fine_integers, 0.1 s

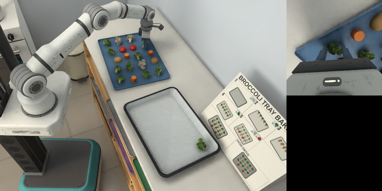R 563 521 23, -1 0 -100, -7 -100 0, 47. Base. Camera 514 -705 1030, 3 63 -78, 100 0 4
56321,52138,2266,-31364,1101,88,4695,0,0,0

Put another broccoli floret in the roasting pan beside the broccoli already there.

56337,52145,2935,-31356,1102,87,4199,-17,0,0
